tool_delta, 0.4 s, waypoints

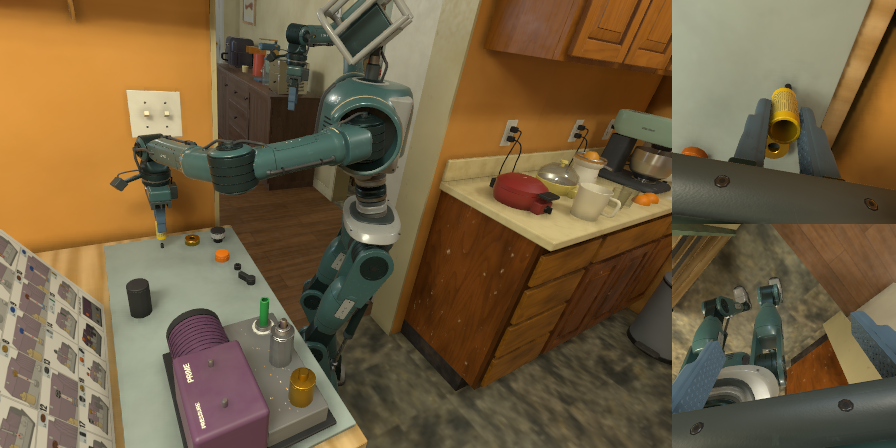R -114 258 1309, 0 100 0, -2 0 100, 110. L -393 521 853, -1 100 0, -51 -1 86, 23. Base. Camera 604, 6 47 88, 99 -13 0

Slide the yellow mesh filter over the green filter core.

R500500500 L462359448500500500494 B500500500
